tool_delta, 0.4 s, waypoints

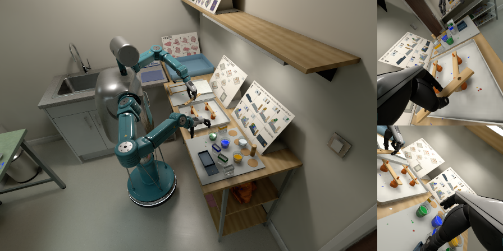R 17 760 808, 17 98 12, 80 -21 57, 96, tips 15 -12 123, 21 106 124, 4 106 125. L -23 830 1256, 0 100 1, -75 -1 66, 6, tips 15 -33 124, 15 -64 125, 7 -44 62. Base. Camera 1832, -4 66 75, 100 6 0

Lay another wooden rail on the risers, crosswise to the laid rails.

R500500500500500500500 L540375497500499545494t501486495i502514496m500500500 B500500500
